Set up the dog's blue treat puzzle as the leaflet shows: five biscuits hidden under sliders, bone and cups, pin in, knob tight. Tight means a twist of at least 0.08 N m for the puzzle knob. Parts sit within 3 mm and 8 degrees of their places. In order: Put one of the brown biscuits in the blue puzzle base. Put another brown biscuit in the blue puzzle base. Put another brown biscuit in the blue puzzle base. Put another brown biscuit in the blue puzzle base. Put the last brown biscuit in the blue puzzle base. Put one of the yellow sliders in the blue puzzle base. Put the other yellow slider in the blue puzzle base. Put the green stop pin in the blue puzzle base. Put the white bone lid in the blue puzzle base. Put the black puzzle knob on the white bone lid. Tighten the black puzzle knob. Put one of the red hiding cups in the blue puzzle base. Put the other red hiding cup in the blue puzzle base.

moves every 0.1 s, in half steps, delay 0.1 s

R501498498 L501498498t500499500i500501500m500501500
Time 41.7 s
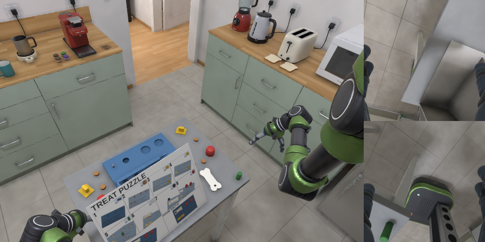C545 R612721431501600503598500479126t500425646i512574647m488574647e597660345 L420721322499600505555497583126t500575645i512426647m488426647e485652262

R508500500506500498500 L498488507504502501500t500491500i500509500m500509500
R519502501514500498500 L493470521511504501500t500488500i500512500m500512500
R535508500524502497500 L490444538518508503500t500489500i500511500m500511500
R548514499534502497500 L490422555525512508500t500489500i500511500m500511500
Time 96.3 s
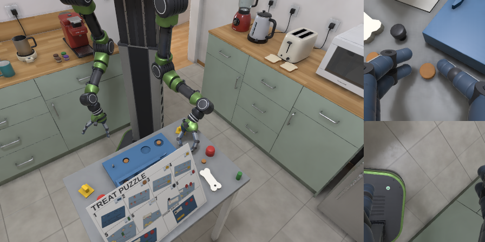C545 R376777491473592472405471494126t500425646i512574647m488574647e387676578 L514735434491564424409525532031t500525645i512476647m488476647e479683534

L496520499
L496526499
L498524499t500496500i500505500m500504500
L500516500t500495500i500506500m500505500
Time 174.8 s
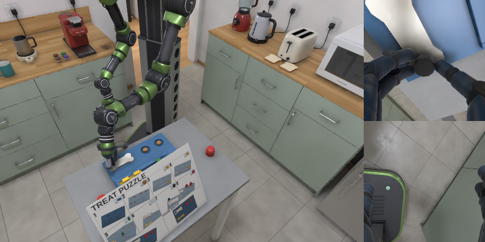C545 R381777529467592480407471520126t500425646i512574647m488574647e416676610 L428728404499600501524501403025t500522645i512479646m488480646e473672492

L502496499499364498500
L502496501499364498500m500499500
L502496501499364498500t500501500
L502496501499364498500i500499500m500498500
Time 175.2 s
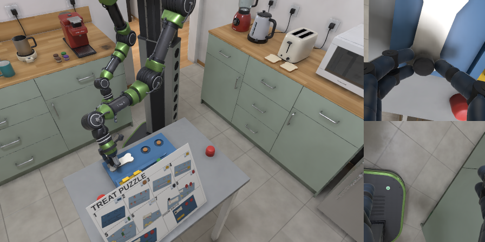C545 R381777529467592480407471520126t500425646i512574647m488574647e416676610 L428728404499600500581501441025t500522645i512479646m488480646e467667485

L502496501501370498500t500497501i500503501m500503501
L505496503501402498500i500504501
L503496503501440498500t500496500i500504500
Lt500498499i500501499m500501499
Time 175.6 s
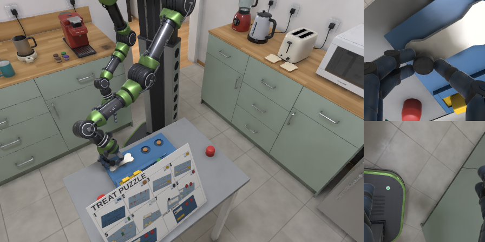C545 R381777529467592480407471520126t500425646i512574647m488574647e416676611 L428728404500600500600500508021t500520646i512481647m488482647e459654473

Lt500492497i500506498m500505498
Lt500485494i500511496m500510496
Lt500482492i500514495m500514495
hold
L501496502t500483493i500514495m500514495
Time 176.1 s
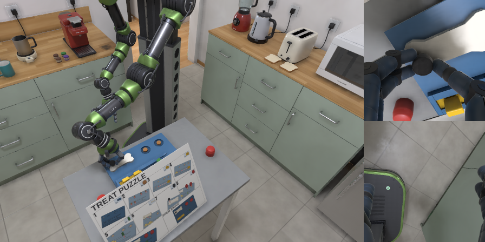C545 R381777529467592480407471520126t500425646i512574647m488574647e416676611 L428728404500600500599500512018t500517644i512482646m488483646e459653472

L501496502500524500500
L500496500500564500500
L500496500500604500500
L500496500498626501500
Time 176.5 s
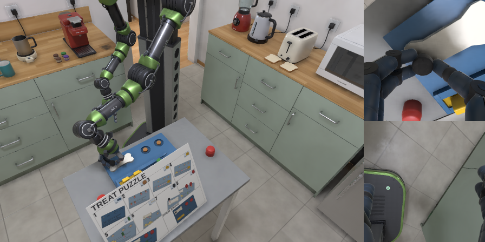C545 R381777529467592480407471520126t500425646i512574647m488574647e416676611 L428728404500600500600500492017t500517645i512483646m488483646e460655474

L501496502498634501500
L501496502498636501500
L501496502498636499500
L501496502498636499500
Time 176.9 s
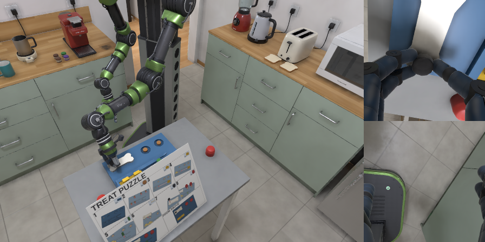C545 R381777529467592480407471520126t500425646i512574647m488574647e416676611 L428728404500600501559501419017t500517645i512483646m488483646e469669488

L499496502498636501500
L501496502498636501500
L501496502497616503500t500491497i500507498m500507498
L501496502497578503500t500499500i500499500m500499500
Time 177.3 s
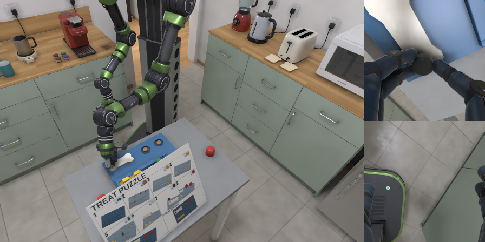C545 R381777529467592480407471520126t500425646i512574647m488574647e416676611 L427728404501600501494501400017t500518645i512483646m488484646e475673493

L502496501497518503500t500501500i500498500m500498500
L502498501498452501500t500503500i500497500m500497500
L503500503500402500500
L501500502500376500500i500498500
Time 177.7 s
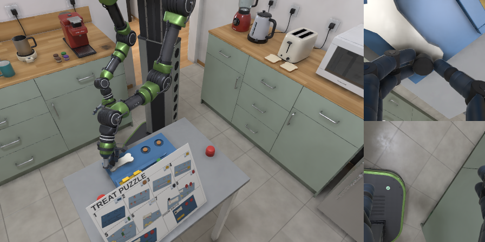C545 R381777530467592480407471521126t500425646i512574647m488574647e416676611 L427728404500600501497501400024t500521645i512480647m488480646e476674494

L502498499500368500500
L502496499500366500500
L502496501499364498500
L501496502499364498500t500501500i500499500m500498500
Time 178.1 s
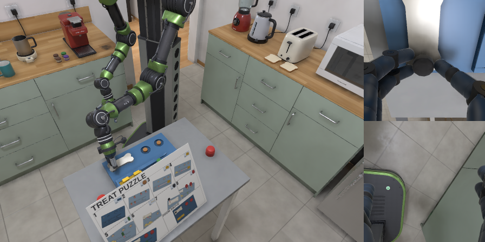C545 R381777529467592480407471520126t500425646i512574647m488574647e416676610 L428728404499600501560501420025t500521645i512479647m488480646e470670489

L502498501499364498500t500502500
L502498501499364498500
L503496503501386498500t500496500i500505500m500504500
L503494503501422498500t500496500
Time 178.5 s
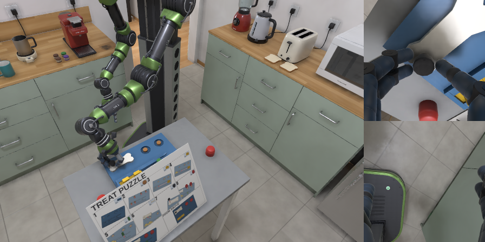C545 R381777529467592480407471520126t500425646i512574647m488574647e416676611 L428728404499600499599501486028t500523645i512478647m488478646e462660478

L503496503502458499500i500505500
Lt500499500i500501500m500499500
Lt500495498i500504498m500503499
Lt500490496i500508497m500507497
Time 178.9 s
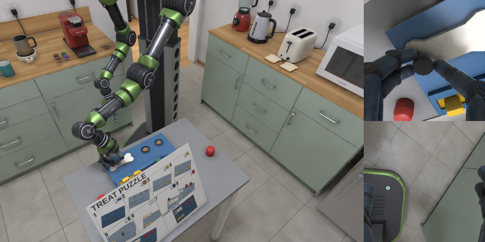C545 R381777529467592480407471520126t500425646i512574647m488574647e416676611 L428728404500600500599500513022t500520645i512482647m488481647e459653472

Lt500487495i500510496m500510497
hold
L501496502500508500500t500489496
L500498500500544500500i500510497
L500498500498586501500
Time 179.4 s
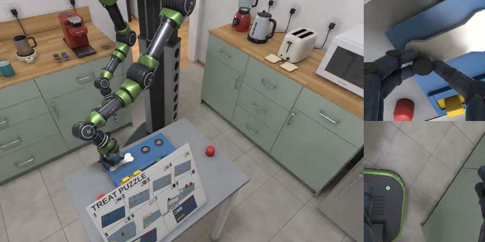C545 R381777529467592480407471520126t500425646i512574647m488574647e416676611 L428728404500600500599500510018t500518644i512483646m488483646e459653472

L500498500498618501500t500488496m500509497
L500498500498632501500t500486495i500512496m500510497
L500498500498636499500t500484494i500513495m500512496
L500498500498636499500t500483493
